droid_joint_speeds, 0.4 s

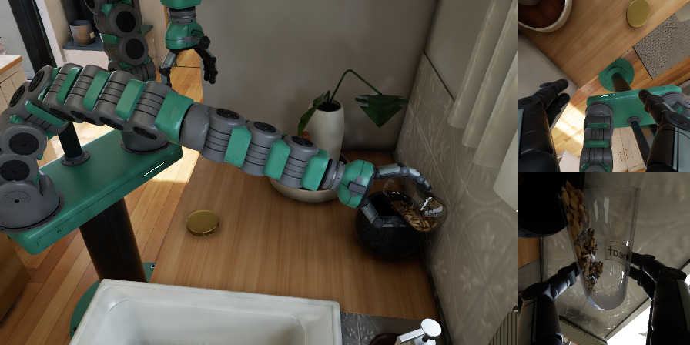R joints -63 16 30 10 38 0 -99, 935 140 1098, 91 35 -23, 4 48 88, 62, tips 0 -39 145, 12 40 146, -12 39 146. L joints -9 -3 -3 22 6 33 87, 370 133 1192, 0 0 -100, -22 -98 0, 100, tips 0 59 145, 12 -58 147, -12 -58 147. Camera 1010 -477 1600, -45 64 -62, 81 58 1

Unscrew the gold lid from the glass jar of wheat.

[0.12, 0.01, -0.05, 0.02, 0.11, 0.02, 0.15, 0.63, 0.000, 0.000, 0.000, 0.000, 0.000, 0.000, 0.000, 0.000, 0.000, 0.00, 0.00, 0.00, 0.00, 0.00, 0.00, 0.00, 0.20, 0.000, 0.000, 0.000, 0.000, 0.000, 0.000, 0.000, 0.000, 0.000]
